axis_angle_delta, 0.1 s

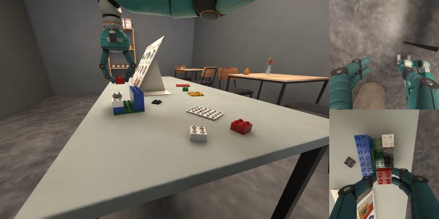R 647 -82 102, -1 0 -100, 9 100 -1, 26, tips 0 -22 145, 12 21 146, -12 22 146. L 331 391 195, 0 0 -100, 0 -100 0, 60, tips 0 39 145, 12 -38 147, -12 -38 147. Base. Camera 171 -39 150, 85 -39 -35, -42 -91 0

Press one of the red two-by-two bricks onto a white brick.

right position: 1.6 1.4 -0.7; rotation: 0.03 -0.61 0.79 1.9; gripper: 1.1; thumb: 0.0 1.6 -0.6; index: 0.0 -1.3 -0.4; middle: 0.0 -1.2 -0.4
left position: 0.0 0.0 0.0; rotation: -0.97 -0.24 -0.05 0.1; thumb: 0.0 0.0 0.0; index: 0.0 -0.1 0.0; middle: 0.0 -0.1 0.0
base: 0.0 0.0 0.0
